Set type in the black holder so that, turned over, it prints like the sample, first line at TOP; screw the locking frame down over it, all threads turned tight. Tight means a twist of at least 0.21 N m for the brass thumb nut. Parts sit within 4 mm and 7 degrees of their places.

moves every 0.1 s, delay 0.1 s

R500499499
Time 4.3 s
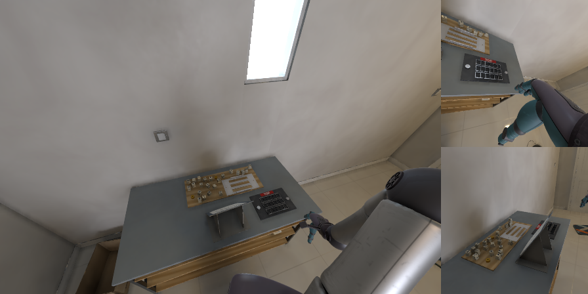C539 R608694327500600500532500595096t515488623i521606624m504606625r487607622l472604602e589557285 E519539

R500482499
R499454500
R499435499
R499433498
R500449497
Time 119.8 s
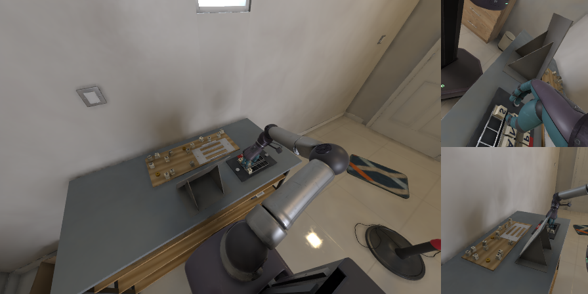C544 R540672389498600503411499454030t515524624i524569626m506569625r490541560l478540554e581585324 E469544

R441494520502514501500r500498504l501499504
R429493523502516501500l501499504
R422493524502519501500
R418493523502519501500r500500502
R417494520503520501500l500500501
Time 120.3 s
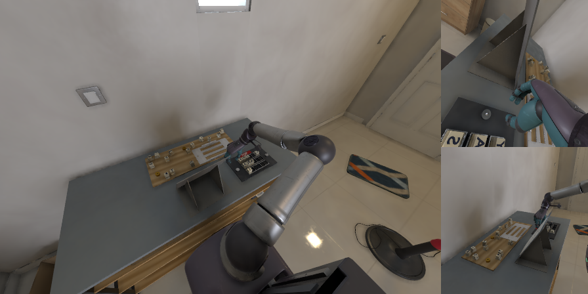C544 R512669398498600505403499476030t515524624i524569626m506569625r490539564l479539559e571582333 E469544

R416494518503520501500r500501501
R416495516503520501500r500501501
R415496515503520501500
R416496513503520500500
R415497512504520500500
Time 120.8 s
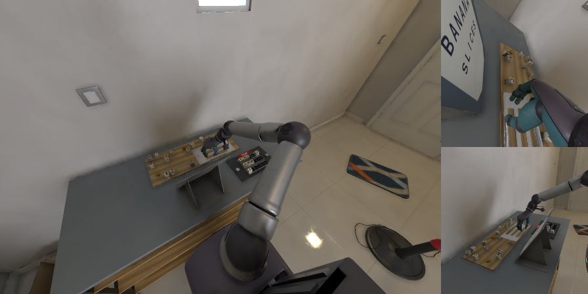C544 R477668406499600508400499505030t515524624i524569626m506569625r490540566l479539560e553576342 E469544

R415497510504520500500
R414498508504520500500
R414498507504520500500
R414499506504521499500
R414501505504521499500
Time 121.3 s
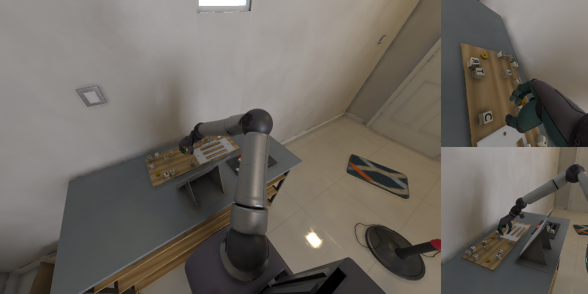C544 R442668410503599511406499533030t515524624i524569626m506569625r490540566l479539560e520568346 E469544

R414501504504521498500
R413501503504521498500
R413501502504521498500
R414501500504521498500
R418502499504520498500
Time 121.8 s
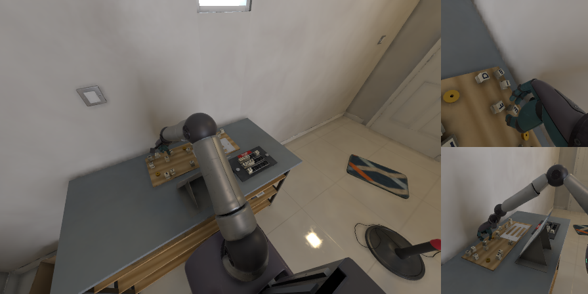C544 R406670412510599512420501560030t515524624i524569626m506569625r490540566l479539560e476571336 E469544

R427502498504518498500
R440502497504515498500
R459501497503510498500
R476501498502506499500
R490500499
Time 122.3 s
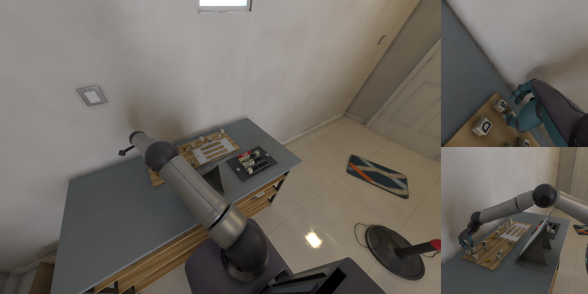C544 R383671411515598513433500574030t515524624i524569626m506569625r490540566l479539560e454587326 E469544

hold
hold
hold
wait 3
R503499500
hold
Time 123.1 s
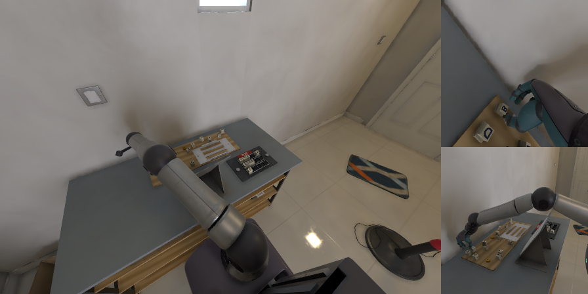C544 R382671411515598514434500575030t515524624i524569626m506569625r490540566l479539560e453588326 E469544

hold
hold
hold
R501507503500499500500t500498500i500502500m500502500
R501517505500498500500
R502525506
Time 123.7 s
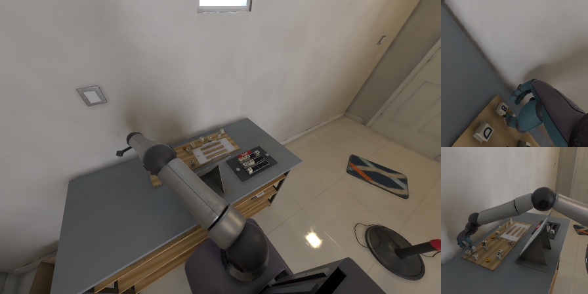C544 R382673412516598514433500574032t515523624i524570626m506571625r490540566l479539560e453590327 E469544

R502527505500498500500
R502521503
R501515501
hold
R501502500
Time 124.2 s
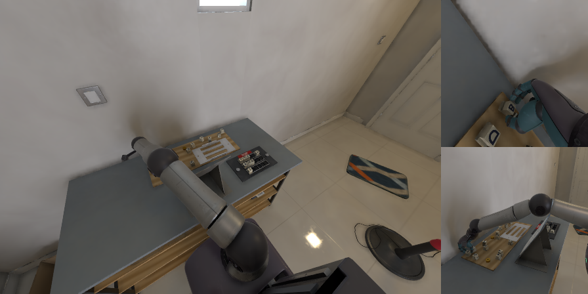C544 R383682413516598514432500573034t515522624i524571626m506571625r490540566l479539560e453596329 E469544

hold
hold
R501500499t500505500i500494500m500495500
R501500499
R501500499t500505500i500494500m500495500
R501500500t500504500i500494499m500495500
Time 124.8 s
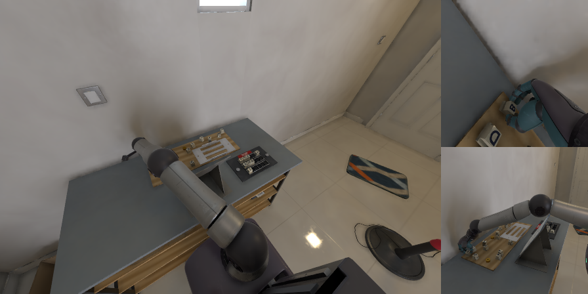C544 R383682413515598514432500573025t515527624i524566626m506567625r490540566l479539560e453596329 E469544

Rt500504500i500494499m500495500
R502497500t500499500i500499500m500495500
R502490499t501504499i500498499m500499499
R502482499t501510498i499497499m500498499r500500498l500501498
R501472499t501515496i499494498m500497498r500500497l501500497
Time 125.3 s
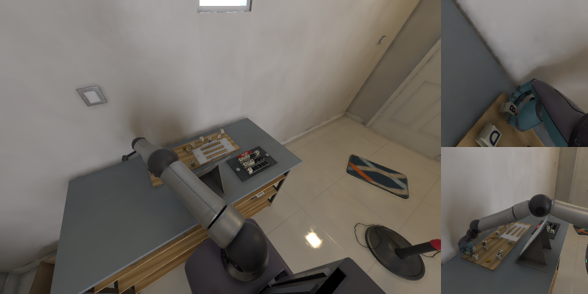C544 R383681413515598514432500573022t515527624i524563625m506563625r490540566l479539560e453595329 E469544

R502466499500499500500m500495498l501501497
R507466500500498500500i499492498m500494497r500500497l501501497
R516471500500497500500r500500497
R533479500500494500500l500500498
R549486500500490500500r500500497l500500498
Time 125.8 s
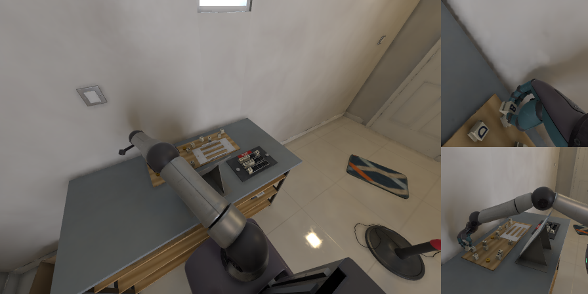C544 R385669413515598515430500572020t515529624i524563625m507563625r490540561l479540555e457584328 E469544

R568493500500487500500
R579497500500484500500i499493498m499494498r500501497l500501498
R586499499499482500500
R588499499499481500500
R589498499499481500500t502513497r499501499l500501498
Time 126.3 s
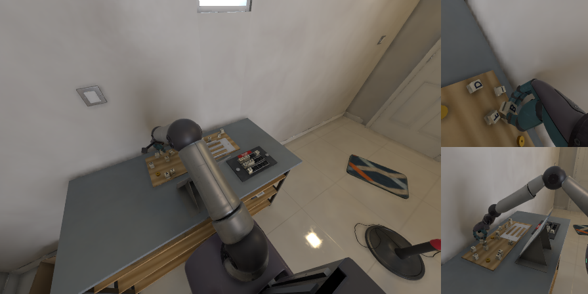C544 R414667413512598517417500556020t515529624i524562625m506563625r490541558l479541552e485566337 E469544

R589498499500481500500
R589497499500481501500
R590498500500481501500r500501499
R590498501499481501500
R590499501499482500500
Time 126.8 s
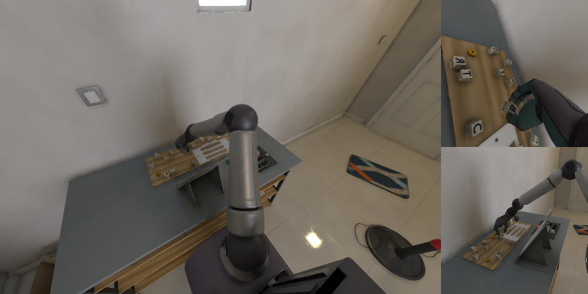C544 R451666413507598521405500531020t515528624i524562625m506563625r490542556l478542551e528566344 E469544

R590499500499482500500
R590500500499481500500e581530486
R590500500499481501500
R591500501499481501500
R591500501499482500500
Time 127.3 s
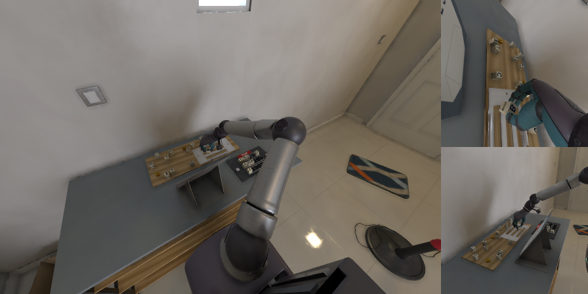C544 R487666413501598522400500505020t515528624i524562625m506563625r490542556l478542551e561577338 E469544

R591500500499482500500
R590500500499482500500
R590501500499481500500
R590502500499481500500
R590503499499481500500
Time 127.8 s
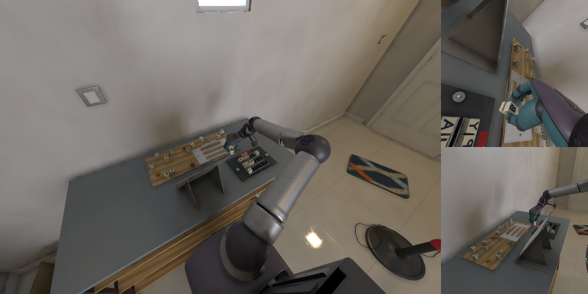C544 R524666414495598521403500478020t515528624i524562625m506563625r490542556l478542551e575588332 E469544

R589505499499482499500
R586506499499483499500
R575507499499485499500
R561508498499488499500
R542507498499491499500
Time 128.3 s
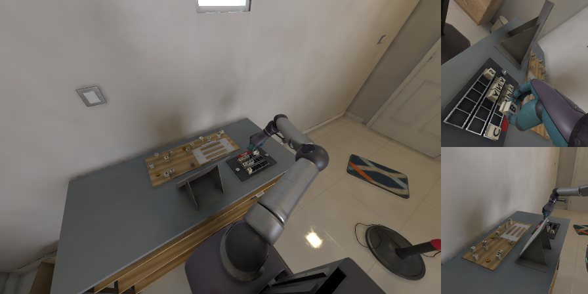C544 R558668414490598520411500454020t515528624i524562625m506563625r490542556l478542551e577599335 E469544

R525505498
R512506499
R505507499
R501508499
R500506499
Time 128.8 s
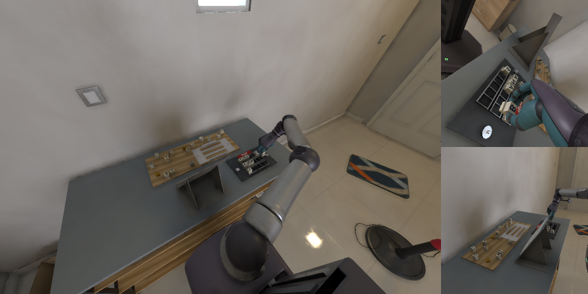C544 R567671414489598518414500449020t515528624i524562625m506563625r490542556l478542551e575604338 E469544

R500504499
R500502499t501514496m500495498r500501500
hold
hold
hold
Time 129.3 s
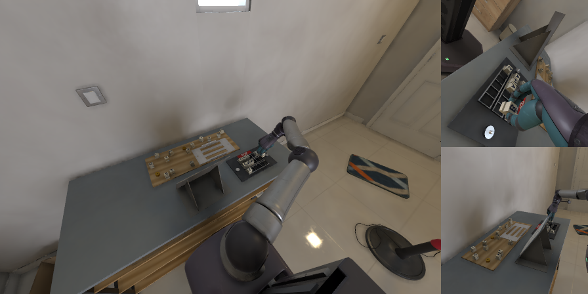C544 R567673414490598518414500449019t515529624i524562625m506563625r490543556l478542551e575605338 E469544

hold
hold
R499499498
R498499498
R498499498
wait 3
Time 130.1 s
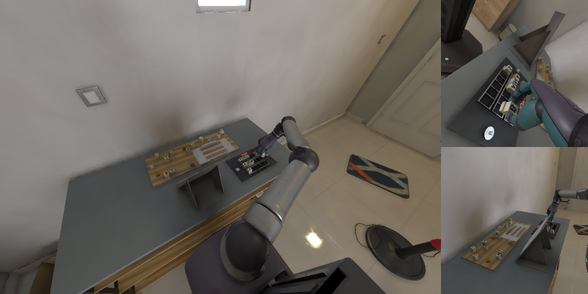C544 R567673414490598518414500449019t515529624i524563625m506563625r490543556l478542551e575604338 E469544

R499503499500502501500
R498508498501503501500
R498512498501504501500
R499513498
R500512499
R500511499
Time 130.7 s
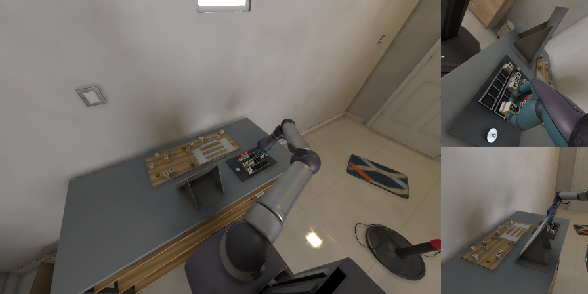C544 R567677414489598519412500452019t515529624i524563625m506563625r490543556l478542551e577606337 E469544

R500509499
R500508499
R500507499
R499507499
hold
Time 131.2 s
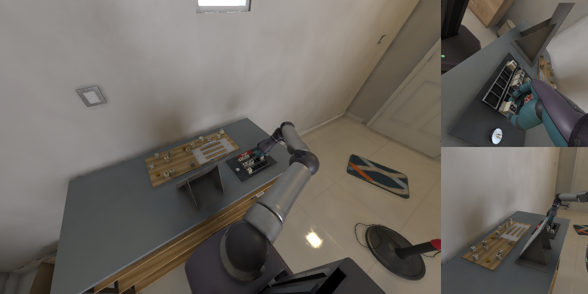C544 R567681414489598519412500452019t515529624i524562625m506563625r490543556l478542551e577608337 E469544

hold
R500500498
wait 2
R500499499t501507498i499496499m500497499
R500498499t501500500i500499500m500499500
R499493499t500498500i500502500m500502500
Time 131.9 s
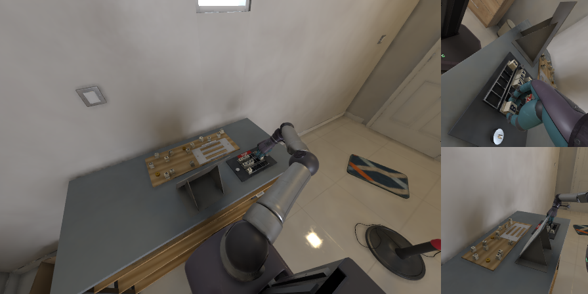C544 R567682414489598519412500452020t514528624i524563625m506564625r490543556l478542551e577608338 E469544

R499487499t500496500i500504500m500504500e502497498
R499476499i500505500m500505500
R499467499500501500500i500505500m500503500r500500501l500500501
R495466501500504500500m500502500r500500503l500499501
R488472505499508500500r500499504l501498505
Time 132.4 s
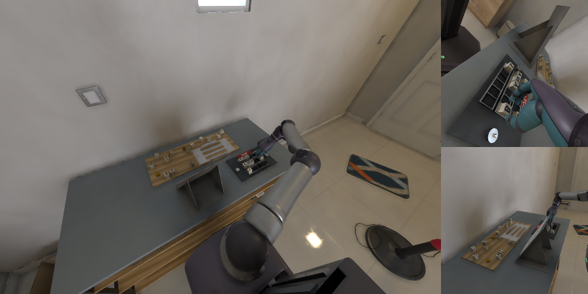C544 R566674414490598519412500453030t514524624i524568626m506568625r490543557l478542551e577604336 E469544

R475482512498516500500r500497506l500499503
R462490519497524499500t501500500r500498505l501498506
R448495526497534499500r500500503
R438497531496541499500r500500502l501499504
R432498535496545500500r500500502
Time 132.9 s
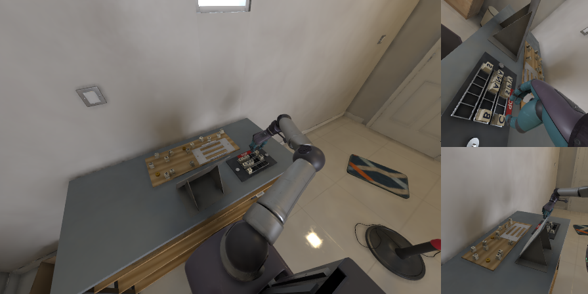C544 R553668421497598518402500482031t515524624i524569626m506569625r490541564l479539558e576596335 E469544

R429498536496547501500l500500501
R429499537496547501500r500500502
R430499537497547502500
R430499537497547502500
R430499537497547503500
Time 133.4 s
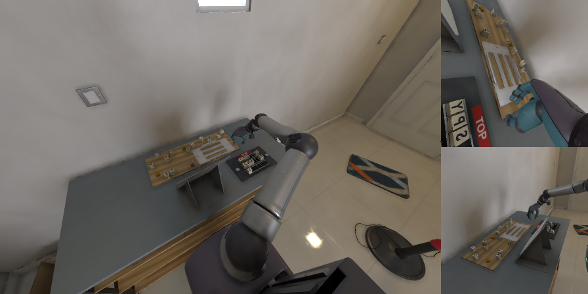C544 R525668436505599509412501547031t515524624i524569626m506569625r490541566l479539559e561584342 E469544

R430500537498547503500
R431501537498547504500
R432501536499547504500
R435501535500545504500
R442500531501540503500
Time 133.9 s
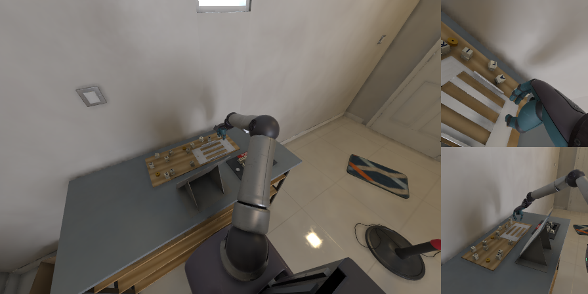C544 R497670451503600499461502592031t515524624i524569626m506569625r490541566l479539559e523577351 E469544

R452500526501532502500
R466500518501522501500
R479500511502514500500
R490500504
R496500501
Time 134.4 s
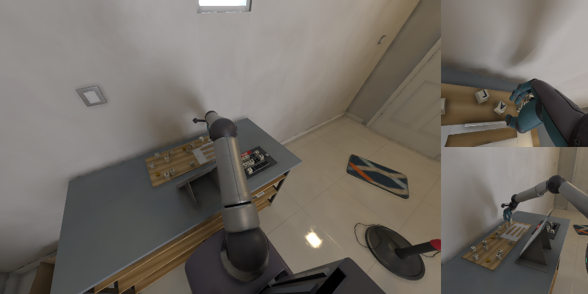C544 R481670460500600500498500600031t515524624i524569626m506569625r490541566l479539559e500583353 E469544

hold
R500500500500500500500
hold
hold
hold
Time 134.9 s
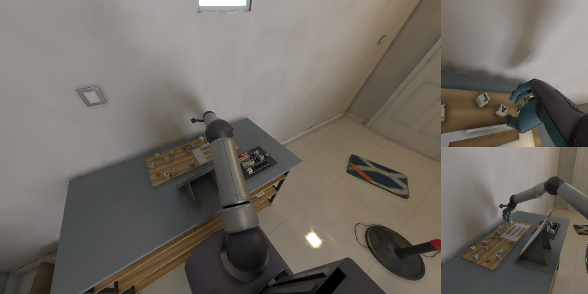C544 R480671461500600500499500600031t515524624i524569626m506569625r490541566l479539559e499584353 E469544

hold
hold
R501499499
R502499499
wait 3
R499508500
R498518501
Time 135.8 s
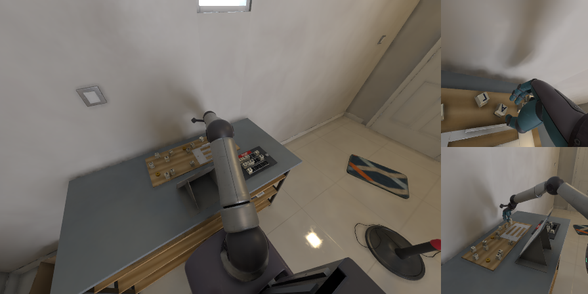C544 R480671461500600500499500600031t515524624i524569626m506569625r490541566l479539559e499584353 E469544

R497527502
R498528502
R499522501
R500515500
hold
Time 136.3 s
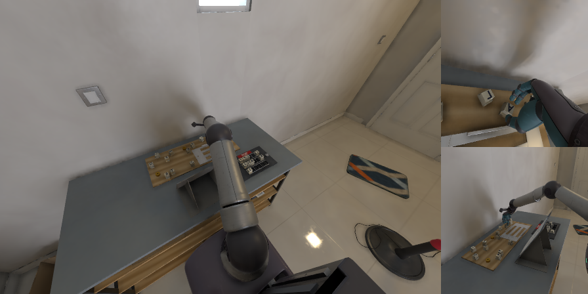C544 R479681462500600500499500600031t515524624i524569626m506569625r490541566l479539559e498591355 E469544

hold
hold
R500499499
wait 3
Rt500504500i500494500m500495500
R501500499
R501501499t500504500i500494500m500495500
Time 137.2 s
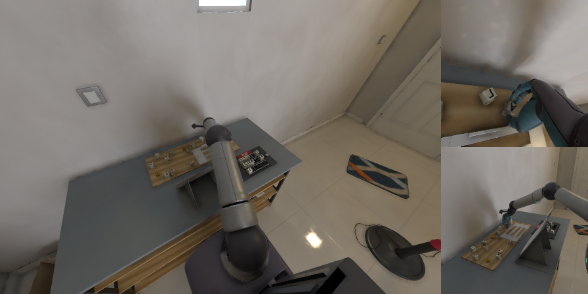C544 R479682462500600500499500600026t515526624i524567626m506567625r490541566l479539559e498592356 E469544

Rt500504500i500494500m500495500
R500500499t500504500i500494500m500495500
R500497499t500499500i499498500m501500500
R500491499t500505499i499498499m500499499r500500499
R500482499t501511497i499496498m500497498r500500497l500501498
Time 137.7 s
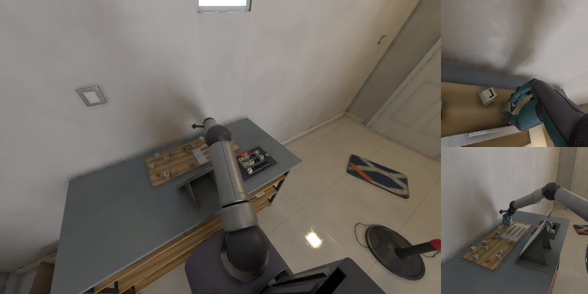C544 R479682462500600500499500600020t515527625i524561626m507563626r490541566l479539559e498591356 E469544

R500472499t501514496i499494498m499495498l501500497
R501466499i499494498r500500497l501500497
R505467496500504500500t501513497i499492498m500493498r500500497l501501498e504482494
R511472493500509500500t501512497r500500497l501500498e499481492
R520482486499518500500r500500497l500500498
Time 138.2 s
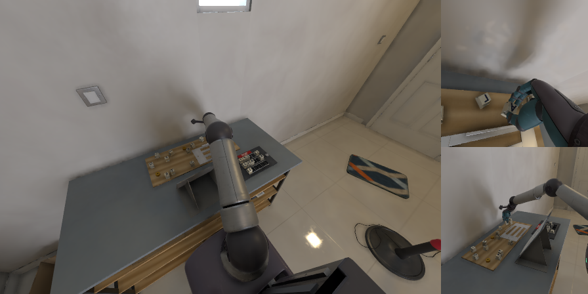C544 R480671461500600500501500600018t515529624i524561626m506562625r490541562l479540556e499584353 E469544

R530490480499527500500r500500497l500500498
R542496473500538500500
R551497468500546500500r500501497l500501498
R557497465500551499500
R559498463500553499500
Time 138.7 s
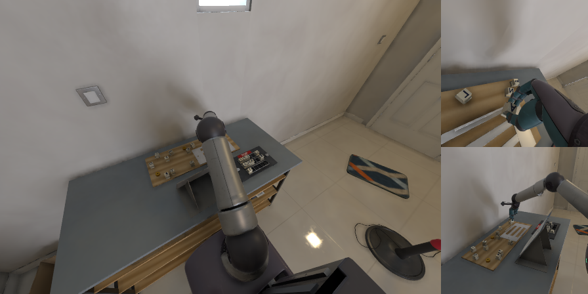C544 R495668452499600500547501588017t515529624i524561626m507562625r491541558l479540553e488577346 E469544

R559499463500553499500r499501499l500501499
R558499463500553499500
R558499463500553499500
R558500463499553499500r500501499l500501499
R558500463499553500500
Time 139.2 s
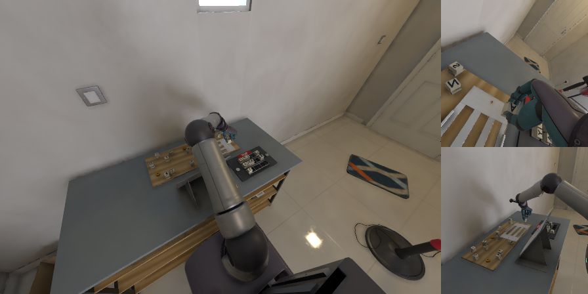C544 R519667437499600501595500531017t515529624i524561626m507562625r490542557l478541551e483579345 E469544

R559500463499553500500
R559501463499553500500
R558502463499553500500
R557503463499552500500
R555504465499550500500
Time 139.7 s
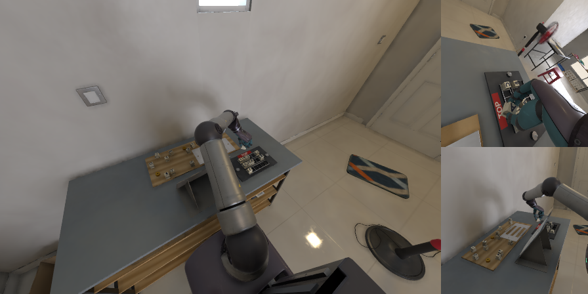C544 R543668422500600501590500457017t515529624i524561626m507562625r490543556l478542551e494586352 E469544

R549505469499544500500
R540504474499536500500
R527504482499525500500t502513497
R516503489500515500500
R507505494
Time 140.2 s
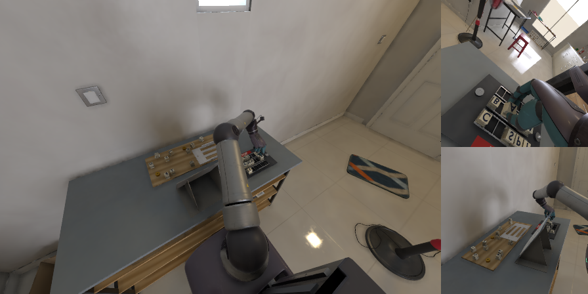C544 R561669411500600500554500416018t515529624i524561626m507562625r490543556l478542551e507591357 E469544

R502506497
R500507498
R500506499
R500504499
R500502499
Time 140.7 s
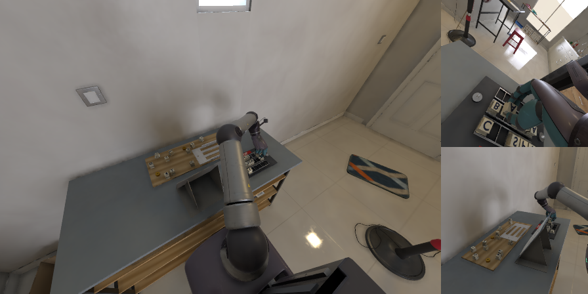C544 R562672410500600500551500414018t515529624i524561626m507562625r490543556l478542551e508592358 E469544

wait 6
R499499499
hold
hold
R500504499499502502500
R501508498498503503500
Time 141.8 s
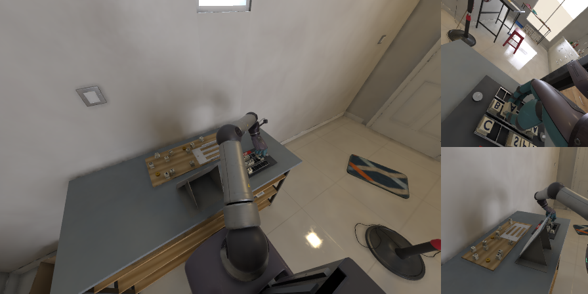C544 R562673410500600500551500414018t515529624i524561626m507562625r490543556l478542551e508593358 E469544

R501512498498503503500
R501513499
R500511499
R500510499500501500500
R500509499
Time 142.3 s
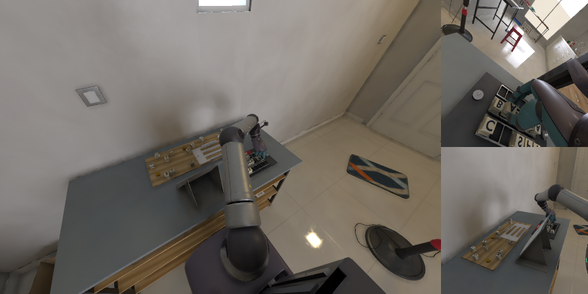C544 R562678410497600498548499412018t515529624i524561626m507562625r490543556l478542551e511597359 E469544

R500508499
R500508499
R500507499
hold
hold
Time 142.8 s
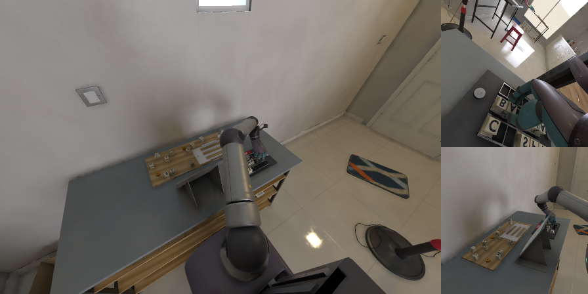C544 R562681410497600498548499412018t515529624i524561626m507562625r490543556l478542551e511599360 E469544

hold
Rt501510497i499495498m499496498
R500497499t500503499i500498499m500499499
R500493499t500499500i500501500m500501500
R500486499t500497500i500503500m500503500
R500476499t500496500i500505500m500504500
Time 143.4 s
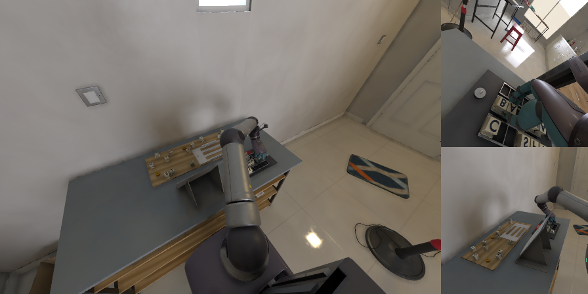C544 R562680410497600498548499412021t515527624i524562626m507563625r490543556l478542551e511598360 E469544

R499468498
R493467499500498500500t501500500i500504500m500503500r500498502l500499501
R486473499500495499500t500502500r500498506l501498505
R471482501501489499500r500500505l500498504
R456491502501484498500r500499503l501498504
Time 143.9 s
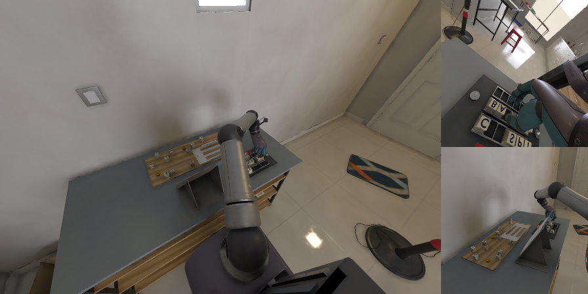C544 R558669410498600498552499415027t515526624i524568626m507567625r490541561l478540555e506590357 E469544

R439496504502478498500r500500502l500499504
R427498504502473497500r500500502l501499504
R420499505503470497500r500500502l500500503
R418499504503470497500r500500502
R418499505503470498500r500500502
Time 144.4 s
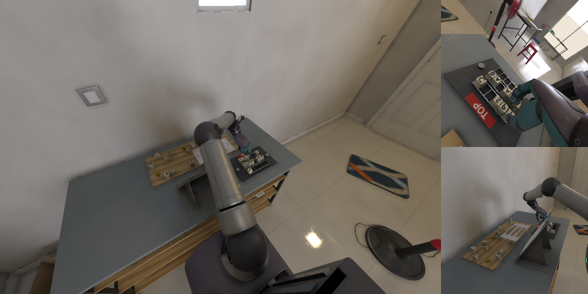C544 R529668413502600502580500440026t515526624i524568626m507567625r490541564l478539559e484583347 E469544

R418499504503470498500r500500502
R418499505504469499500
R418499505504469499500
R418500505504470499500
R419500505504470500500
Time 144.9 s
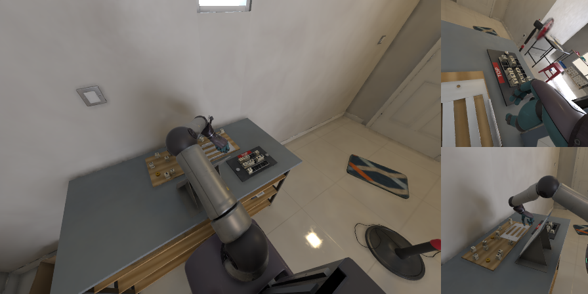C544 R494668416502600507598499480026t515526624i524568626m507567625r490541566l478539559e466579334 E469544

R419500505504470500500
R419499505504469501500
R419499505504469501500
R420499505505469501500
R420501505504470502500
